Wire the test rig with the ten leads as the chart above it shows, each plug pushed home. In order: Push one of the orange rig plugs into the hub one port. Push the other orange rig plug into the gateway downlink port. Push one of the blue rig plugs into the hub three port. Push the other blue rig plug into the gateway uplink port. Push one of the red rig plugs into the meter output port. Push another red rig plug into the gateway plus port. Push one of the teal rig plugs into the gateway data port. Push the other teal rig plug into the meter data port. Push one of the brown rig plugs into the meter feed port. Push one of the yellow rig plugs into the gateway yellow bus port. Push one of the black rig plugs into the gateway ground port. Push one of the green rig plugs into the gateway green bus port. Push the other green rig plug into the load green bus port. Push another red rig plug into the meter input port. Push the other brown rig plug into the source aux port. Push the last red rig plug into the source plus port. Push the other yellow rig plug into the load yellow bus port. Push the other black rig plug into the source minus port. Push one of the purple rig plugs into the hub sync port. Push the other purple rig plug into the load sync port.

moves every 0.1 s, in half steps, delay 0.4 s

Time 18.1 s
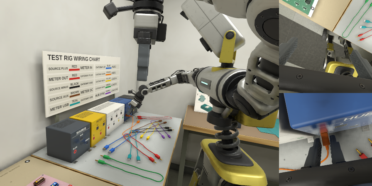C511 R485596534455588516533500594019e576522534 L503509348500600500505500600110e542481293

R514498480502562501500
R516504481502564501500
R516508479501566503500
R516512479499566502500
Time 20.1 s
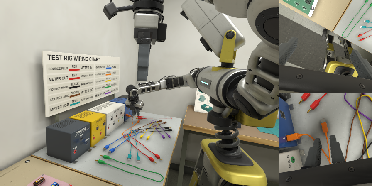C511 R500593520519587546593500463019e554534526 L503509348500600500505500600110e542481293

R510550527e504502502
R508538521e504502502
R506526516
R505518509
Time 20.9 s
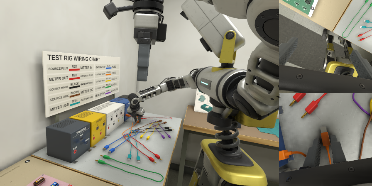C511 R503609529519587546593500463022e557537526 L503509348500600500505500600110e542481293

R500500500500500500478
hold
R500500500
hold
R500486500
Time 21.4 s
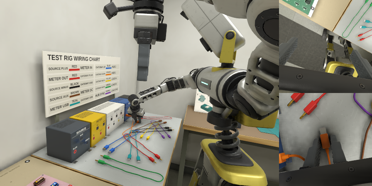C511 R504610530519587546593500463022e557537526 L503509348500600500505500600110e542481293

R500466500
R500442500
R500422500
R500418496500492500500
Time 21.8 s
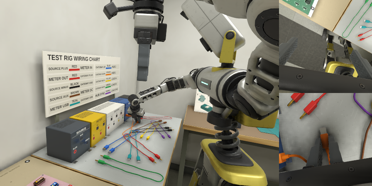C511 R504610530519587546593500463014e557537526 L503509348500600500505500600110e542481293

R500432485500480500500
R499454479501466498500
R497478479501450498500
R497494479500440500500
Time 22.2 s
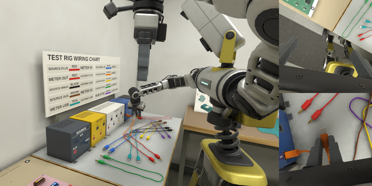C511 R503596530518587546593500464014e559533528 L503509348500600500505500600110e542481293

R496500476500436500500
R494500475500438500500
R494502475500438500500
R495502473500438500500
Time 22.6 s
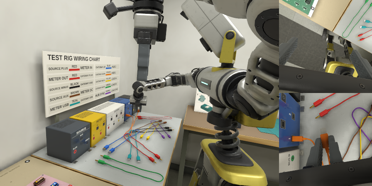C511 R503588525500587550600500499014e565528531 L503509348500600500505500600110e542481293

R496502471500438500500
R496502471498438499500
R494502471498436499500
R491502472500436500500
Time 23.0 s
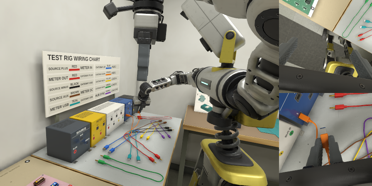C511 R502588520480586546592500540014e571525533 L503509348500600500505500600110e542481293

R489504471499438502500
R474504475499448502500
R449504481500466500500
R433504493500482500500
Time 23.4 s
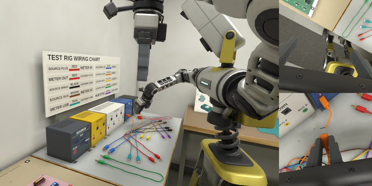C511 R500589513459587529558500582014e581520534 L503509348500600500505500600110e542481293

R430504507
R442502515e459516494
R460502514500500500500
R476500509
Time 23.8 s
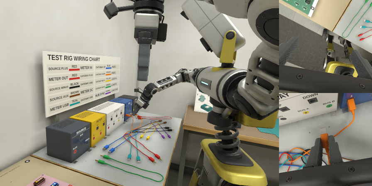C511 R493589509453586517534500594014e580520534 L504509348500600500505500600110e542481293

R491500505
hold
hold
hold
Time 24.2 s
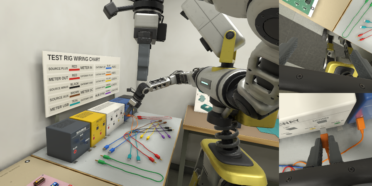C511 R482590511453587516532500595014e571524533 L503509348500600500505500600110e542481293

R497500501499500497500
R493502501500500496500
R487500505
R483500508
R479500508
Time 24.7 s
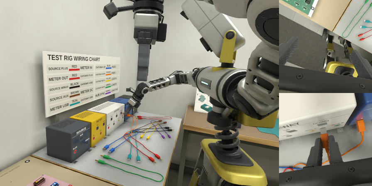C511 R481590512452586516532500595014e571525533 L503509348500600500505500600110e542481293

R476500509
R472500509500500500500
R468500512
R473502510
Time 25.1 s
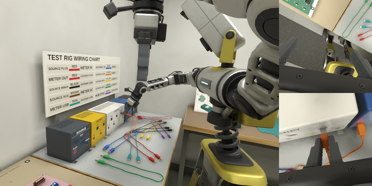C511 R479590513454588516532500595014e568526532 L503509348500600500505500600110e542481293

R478500510
R489500506
R500500500
R502500501
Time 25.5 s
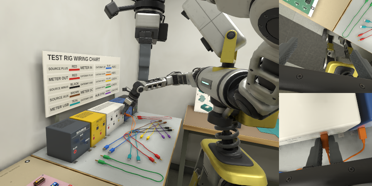C511 R476590513457589515533500595014e565527531 L504509348500600500506500600110e542481293

hold
R500498500
hold
hold
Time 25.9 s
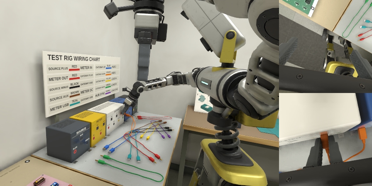C511 R476590513455588516532500595014e566527532 L503509348500600500505500600110e542481293

hold
R500498500500500500510
R500498500500500500505
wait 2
R504490497
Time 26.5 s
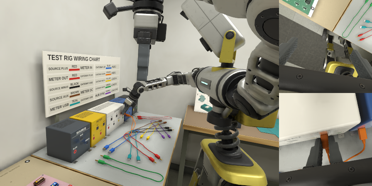C511 R476590514455588516532500595014e566527532 L503509348500600500505500600110e542481293

R509468491
R505458471500494500500
R495468445500484500500
R486484421500468500500
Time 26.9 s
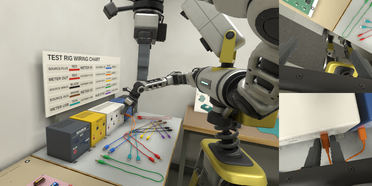C511 R476590514455588516532500595019e566526532 L503509348500600500505500600110e542481293

R480496407500450500500
R479502402499440502500e468508489
R479504402499436502500e464506488
R479504402499434502500
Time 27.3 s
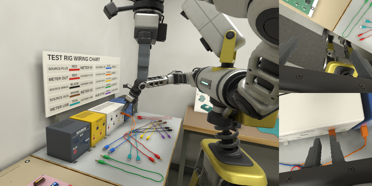C511 R477583507454588513527500596019e566525532 L504509348500600500505500600110e542481293

R480506400499434502500
R482504401499436502500
R481504403499436502500
R484508406500436500500
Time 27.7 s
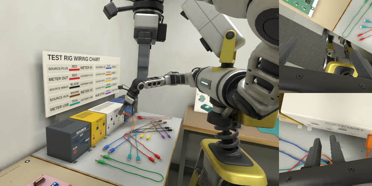C511 R472583486452587493485500599019e559527529 L503509348500600500505500600110e542481293

R489514411500438500500
R495524425499444502500
R504532444499454502500
R509534467499466502500
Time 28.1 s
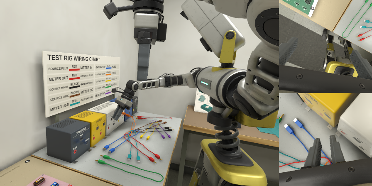C511 R468584465460587470440500580019e548531524 L503509348500600500505500600110e542481293

R508528484500476500500e490508489
R505520494500486500500e495502496
hold
hold
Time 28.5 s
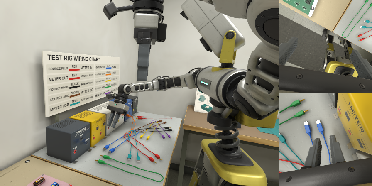C511 R467589448476587456413500549019e538536516 L503509348500600500505500600110e542481293

R501498503500500500500
hold
R500500500
R496512494500500500503
